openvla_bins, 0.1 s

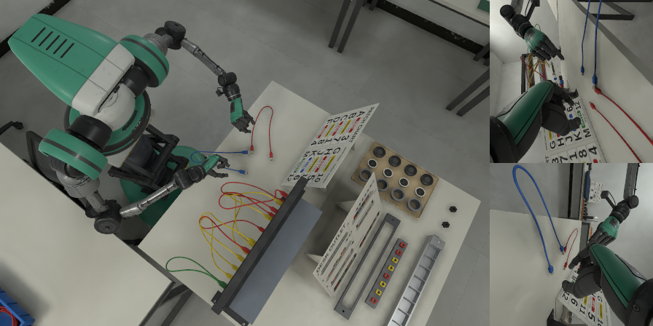R -78 29 1298, 75 32 58, 12 -93 36, 16, tips 15 25 125, 15 68 125, 6 43 74, -9 40 66, -21 39 59. L 25 -159 1348, 75 50 44, 39 -86 32, 16, tips 15 -25 124, 16 -69 125, 6 -43 74, -10 -40 66, -21 -39 59. Base. Camera 1310, 0 -36 -93

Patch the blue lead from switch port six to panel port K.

139 127 137 127 134 132 41 128 128 128 128 128 128 128 128 128 128 128 128 128 128 128 125 124 141 128 126 121 42 128 128 128 128 128 128 128 128 128 128 128 128 128 128 128 128 128 128
